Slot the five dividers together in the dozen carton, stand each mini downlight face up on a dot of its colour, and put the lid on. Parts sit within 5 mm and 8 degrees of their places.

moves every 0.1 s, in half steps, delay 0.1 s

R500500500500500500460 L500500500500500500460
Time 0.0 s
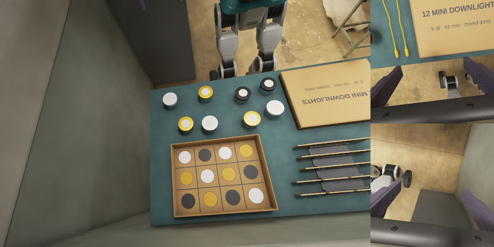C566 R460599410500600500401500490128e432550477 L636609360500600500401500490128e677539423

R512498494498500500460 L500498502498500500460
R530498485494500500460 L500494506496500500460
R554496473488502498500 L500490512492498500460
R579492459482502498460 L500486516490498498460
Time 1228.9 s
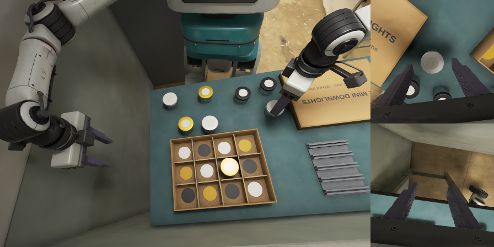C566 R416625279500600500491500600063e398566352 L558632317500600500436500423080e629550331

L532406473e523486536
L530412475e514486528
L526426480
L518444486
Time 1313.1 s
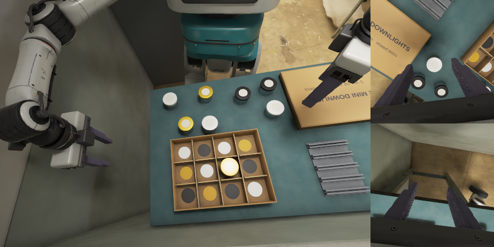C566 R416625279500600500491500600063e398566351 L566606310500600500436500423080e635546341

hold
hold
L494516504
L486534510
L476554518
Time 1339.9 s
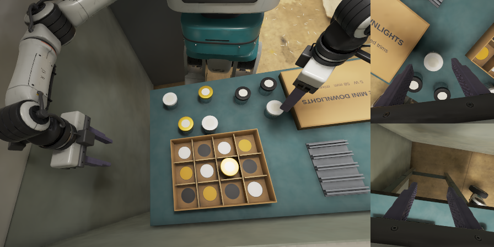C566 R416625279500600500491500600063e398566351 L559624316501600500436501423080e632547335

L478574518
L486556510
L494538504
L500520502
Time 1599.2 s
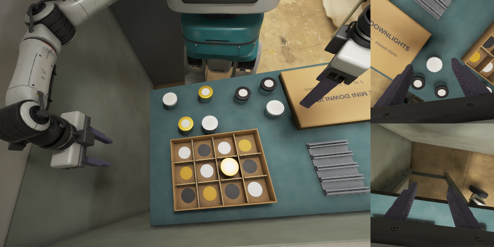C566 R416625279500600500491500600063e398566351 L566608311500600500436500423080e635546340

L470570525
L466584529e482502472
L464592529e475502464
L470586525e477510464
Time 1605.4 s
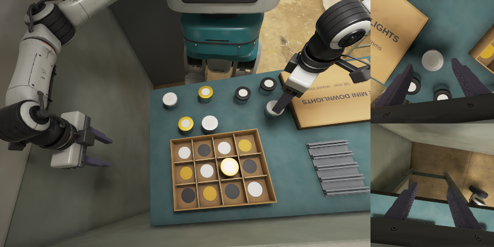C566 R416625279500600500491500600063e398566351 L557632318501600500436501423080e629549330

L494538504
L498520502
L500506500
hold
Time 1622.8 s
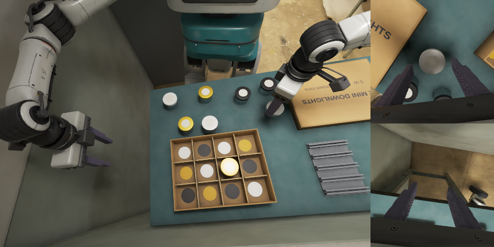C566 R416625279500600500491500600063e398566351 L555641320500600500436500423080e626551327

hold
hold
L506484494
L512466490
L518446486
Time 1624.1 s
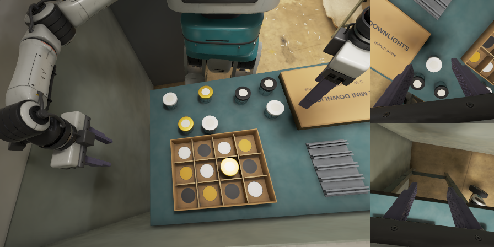C566 R416625279500600500491500600063e398566352 L566607311500600500436500423080e635546340

hold
hold
hold
hold
L494516504
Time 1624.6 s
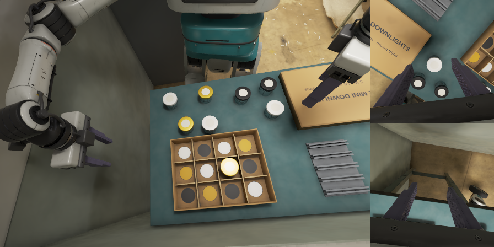C566 R416625279500600500491500600063e398566351 L566606310500600500436500423080e635546340

L486532510
L478552518
L470570525
L466586529e482502472
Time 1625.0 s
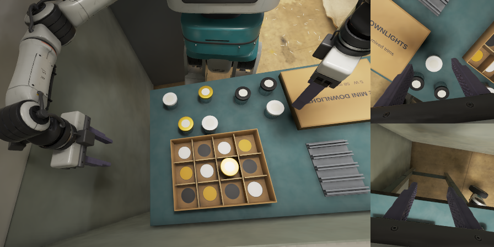C566 R416625279500600500491500600063e398566351 L563615313500600500436500423080e634547338

L464592529
L470586525
L480574518
L488556510
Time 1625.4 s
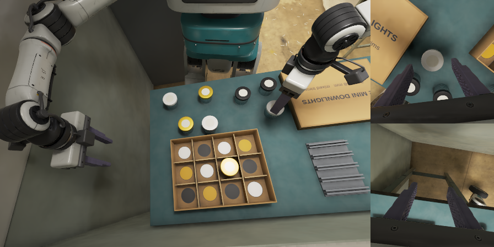C566 R416625279500600500491500600063e398566351 L556634319501600500436500423080e628548331

L494538506
L498518502
L500506500
hold
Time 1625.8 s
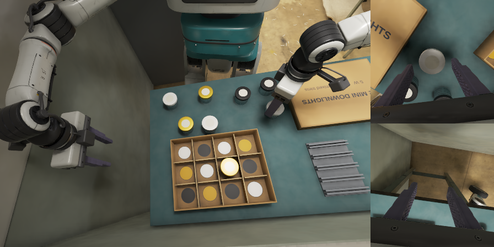C566 R416625279500600500491500600063e398566351 L555641320500600500436500423080e626551327

hold
L506484494
L512466490
L518446486e518486528
L522430482e523482534
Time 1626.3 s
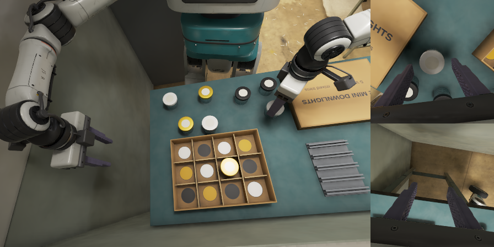C566 R416625279500600500491500600063e398566352 L556637319500600500436500423080e628551329

L528414476e525484538
L532406473e523488536
L530412475e514488528
L526426480
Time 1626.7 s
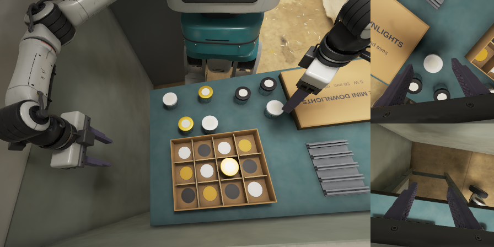C566 R416625279500600500491500600063e398566352 L562619314499600500436499423080e634548337

L520444484
L512464490
L506482494
hold
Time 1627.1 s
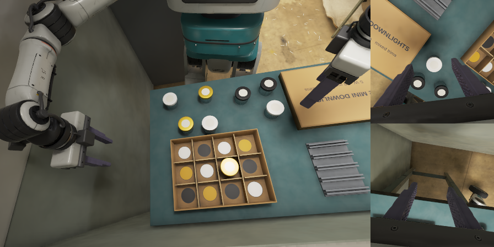C566 R416625279500600500491500600063e398566352 L566606310500600500436500423080e635546340

hold
hold
hold
L494516506
L486534512
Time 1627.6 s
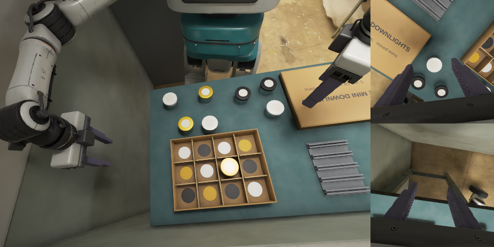C566 R416625279500600500491500600063e398566352 L566606310500600500436500423080e635546340

L478554518
L470570525
L464584529e479502470
L464590529e473502464
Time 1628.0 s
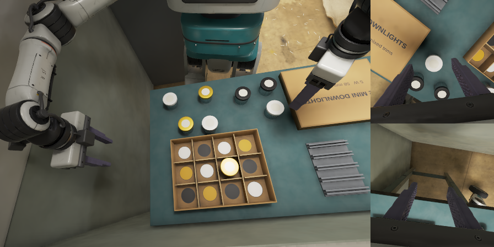C566 R416625279500600500491500600063e398566351 L562617314500600500436500423080e633547337

L470586525e475506464
L480574518
L488556510
L494540506
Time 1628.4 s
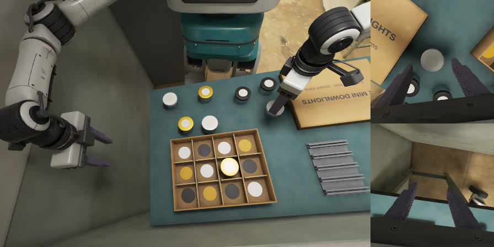C566 R416625279500600500491500600063e398566351 L556635319501600500436500423080e627548329

L498520502
hold
hold
L506484496
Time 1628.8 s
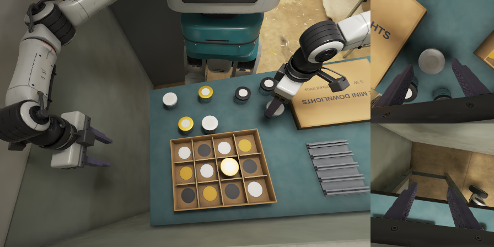C566 R416625279500600500491500600063e398566351 L555641320500600500436500423080e626550327

L512466490
L518446484
L524430480
L528414476
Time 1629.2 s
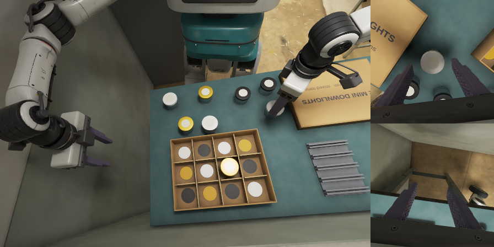C566 R416625279500600500491500600063e398566352 L557634318500600500436500423080e629549331

L532406473e521484536
L530412475e512482528
L526426480e508486520
L518446486
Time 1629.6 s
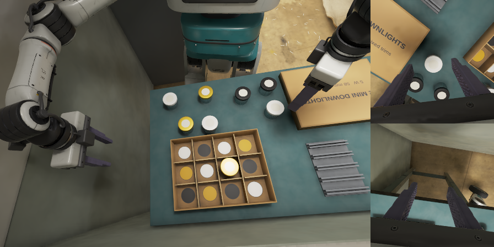C566 R416625279500600500491500600063e398566352 L563615313499600500436499423080e634547339

L512462490
L506482494
hold
L500500500
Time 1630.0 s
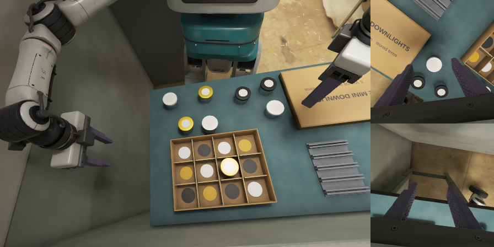C566 R416625279500600500491500600063e398566352 L566606310500600500436500423080e635545341

hold
L500502502
L494516506
L486532510
L478552516
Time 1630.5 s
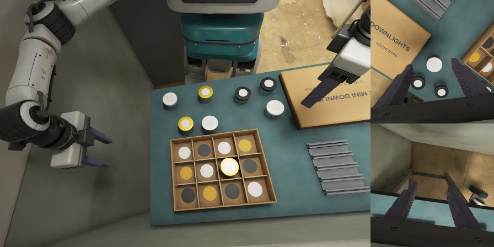C566 R416625279500600500491500600063e398566351 L566607311500600500436500423080e635546340

L470570525
L466586529e484504472
L466592529e475504464
L472586524e475510464
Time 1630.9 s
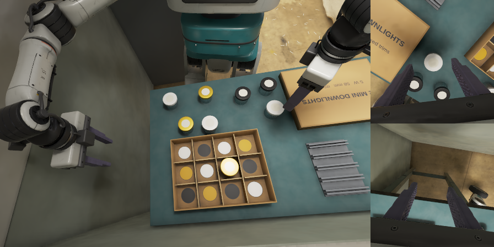C566 R416625279500600500491500600063e398566351 L560622316500600500436500423080e632547335

L478574518e479514468
L488556510
L494538506
L498520502e500516494
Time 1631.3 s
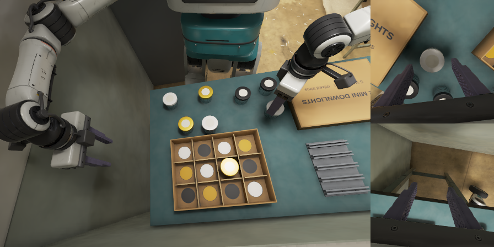C566 R416625279500600500491500600063e398566351 L555638320501600500436500423080e626549328

hold
hold
hold
L504484494
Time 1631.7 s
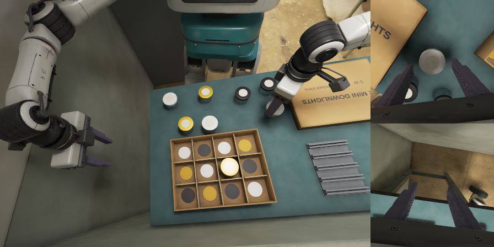C566 R416625279500600500491500600063e398566352 L555641320500600500436500423080e626551327

L510466490
L518446486
L524430482
L530414475
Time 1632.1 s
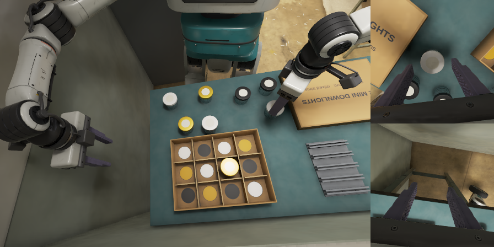C566 R416625279500600500491500600063e398566352 L557634318500600500436500423080e629550331

L532406473
L530412475e514484528
L526426480e506482520
L520446486
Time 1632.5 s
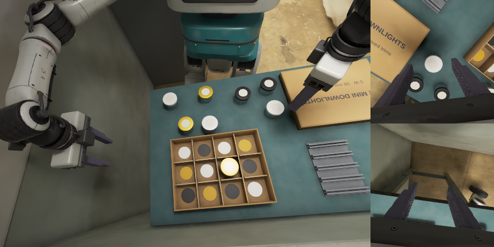C566 R416625279500600500491500600063e398566352 L563615313499600500436499423080e634548339

L512464490
L506482494
hold
hold
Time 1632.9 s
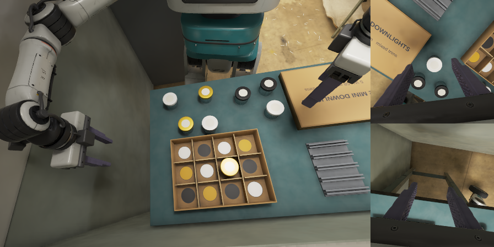C566 R416625279500600500491500600063e398566352 L567606310500600500436500423080e635546340

hold
L494516506
L486532512
L476552518
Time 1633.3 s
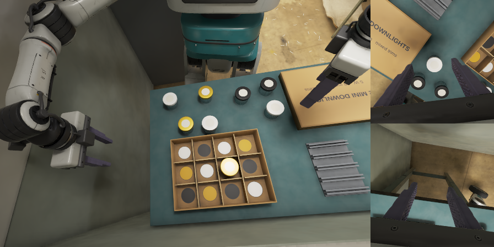C566 R416625279500600500491500600063e398566351 L566608311500600500436500423080e635546340

L470570525
L466586529
L464592529e475504464
L470586525e473506464
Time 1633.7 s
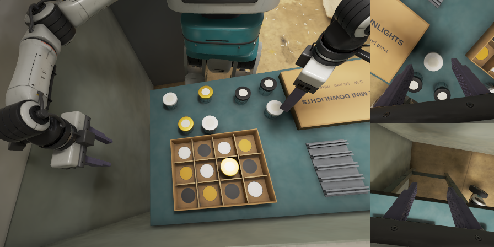C566 R416625279500600500491500600063e398566351 L559624316501600500436500423080e632548335

L480574518e479512470
L488556510
L494538504
L498520500
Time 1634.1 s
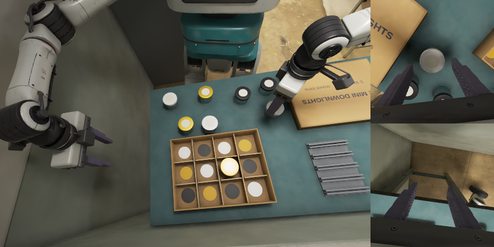C566 R416625279500600500491500600063e398566351 L555639320500600500436500423080e627550328

L500506500
hold
hold
L504484496
L510466490
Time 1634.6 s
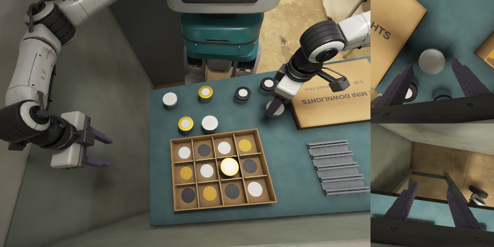C566 R416625279500600500491500600063e398566352 L555641320500600500436500423080e626551327

L518446484
L524430480
L530416477
L532406475e521484536
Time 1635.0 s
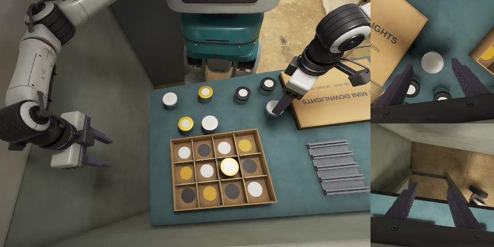C566 R416625279500600500491500600063e398566352 L558630317500600500436500423080e631550333

L530412475e514482528
L526424478e508488518
L520446484e502490510
L512464490
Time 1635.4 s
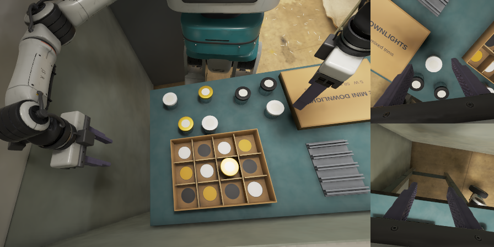C566 R416625279500600500491500600063e398566352 L565611312499600500436499423080e635547340

L506482496
hold
hold
hold
hold
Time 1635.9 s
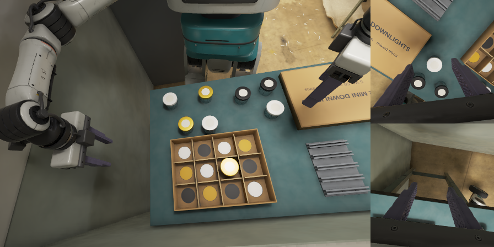C566 R416625279500600500491500600063e398566352 L567606310500600500436500423080e635546340

L494516504
L486532510
L478552518
L470570525
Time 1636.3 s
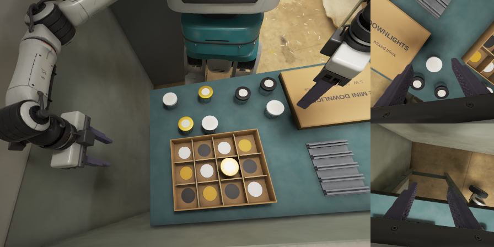C566 R416625279500600500491500600063e398566351 L564610312500600500436500423080e634546339

L466586529e482502472
L465592531
L470586525
L478574518
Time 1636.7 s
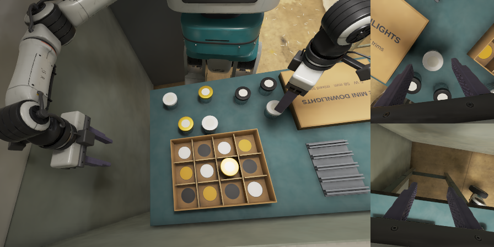C566 R416625279500600500491500600063e398566351 L557629318501600500436501423080e630547333

L488556510
L494538504
L498520500
hold
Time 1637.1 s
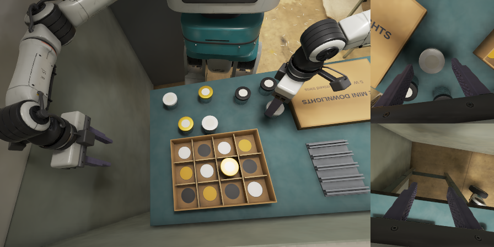C566 R416625279500600500491500600063e398566351 L555641320500600500436500423080e626551327

hold
hold
L504484496
L510466492
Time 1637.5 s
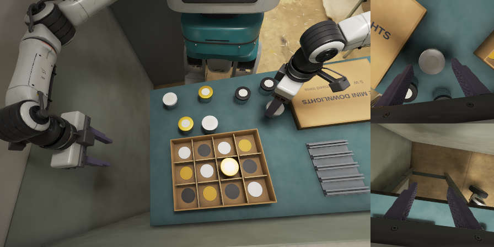C566 R416625279500600500491500600063e398566352 L555640320500600500436500423080e626551327

L518446486
L524430480e525484536
L530414475e525482540
L532406473e521484536
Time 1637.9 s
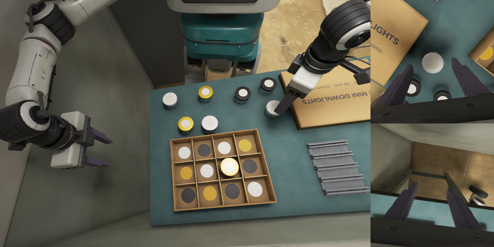C566 R416625279500600500491500600063e398566352 L559627316500600500436500423080e631549333

L530412475
L526426480
L518446486
L512464490
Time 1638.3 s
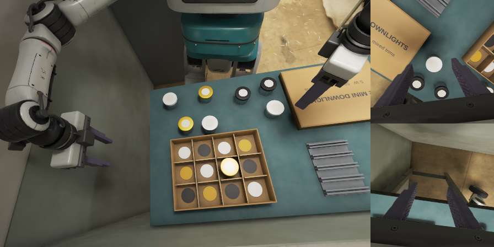C566 R416625279500600500491500600063e398566352 L565609311499600500436499423080e635547340

L506482494
hold
hold
hold
L494516506
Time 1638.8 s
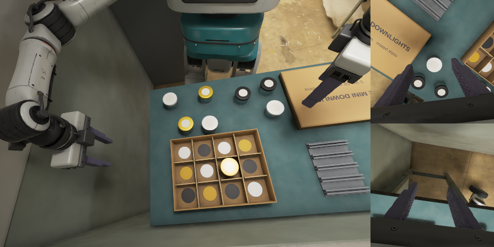C566 R416625279500600500491500600063e398566352 L566606310500600500436500423080e635546340

L486532512
L478552518
L470570525e488502480
L466586527e482502472
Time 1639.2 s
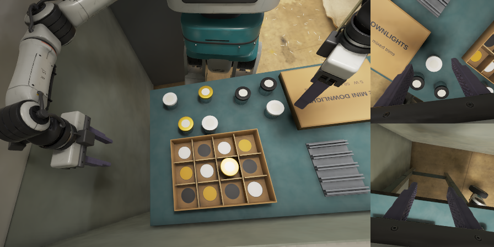C566 R416625279500600500491500600063e398566351 L564612313500600500436500423080e634547338

L466592529e475506464
L472586524
L478574518
L486556510
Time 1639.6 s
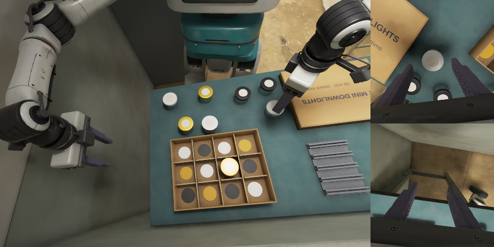C566 R416625279500600500491500600063e398566351 L557632318501600500436501423080e629548331

L494538506
L500520502
L500506500
hold
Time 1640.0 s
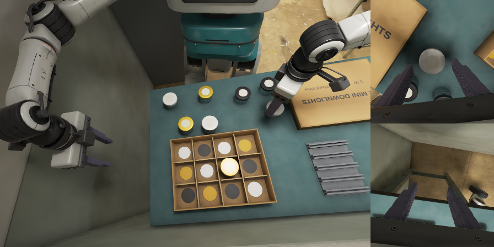C566 R416625279500600500491500600063e398566351 L555641320500600500436500423080e626551327

hold
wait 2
L506484496
L512468490
L518448486
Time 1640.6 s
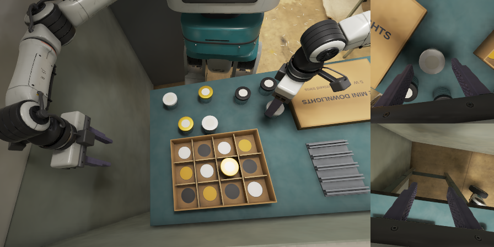C566 R416625279500600500491500600063e398566352 L555639319500600500436500423080e627551328

L524430482e525484536
L528414476e527482540
L532406473e521486536
L530412475e516488528
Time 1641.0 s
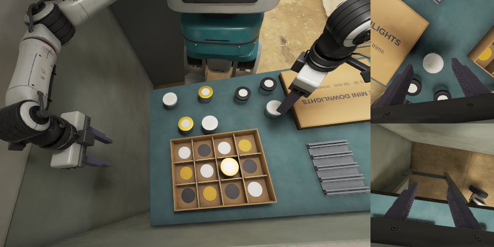C566 R416625279500600500491500600063e398566352 L560625315500600500436499423080e632548336

L526424480
L518444486
L512464490
L506482494
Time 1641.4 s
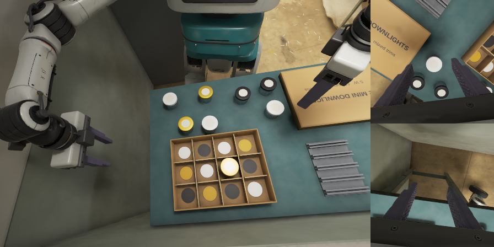C566 R416625279500600500491500600063e398566352 L566608311500600500436500423080e635546340

hold
hold
hold
L494516504
